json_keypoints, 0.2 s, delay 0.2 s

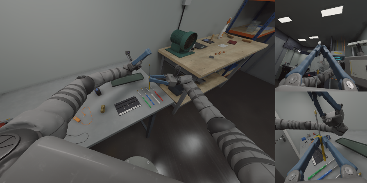R 583 64 177, -28 95 11, 95 29 -13, 8. L 597 101 346, -23 -63 74, -92 39 4, 0. Camera 96 21 575, 65 18 -74, 27 -96 0
{"right": {"points": [616.3, -50.2, 164.5, 570.0, 60.4, 179.1, 596.1, 68.4, 175.5]}, "left": {"points": [624.6, 176.1, 257.4, 587.5, 104.6, 346.9, 605.9, 96.8, 346.1]}}

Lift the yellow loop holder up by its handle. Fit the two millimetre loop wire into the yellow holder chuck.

{"right": {"points": [616.3, -50.2, 164.5, 571.1, 60.8, 179.0, 595.0, 68.1, 175.7]}, "left": {"points": [623.7, 175.8, 254.4, 586.5, 104.3, 343.9, 604.9, 96.6, 343.1]}}
